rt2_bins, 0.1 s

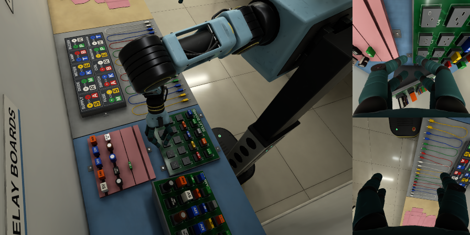R 460 84 1183, 0 0 -100, 0 100 0, 112, tips 19 -66 131, 19 66 131, -19 66 131, -19 -66 131. L 79 452 896, -48 14 -87, -23 -97 -3, 14, tips 19 15 131, 19 -15 131, -19 -14 131, -19 14 131. Base. Camera -224 670 1684, 39 -36 -85, -55 -83 10

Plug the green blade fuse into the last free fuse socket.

0 128 128 128 128 128 128 0 128 128 128 128 128 128 128 128 128 128 128 128 125 146 126 128 128 129 222 128 128 128 128 128 128 128 128 128 128 128 128 128 128 128
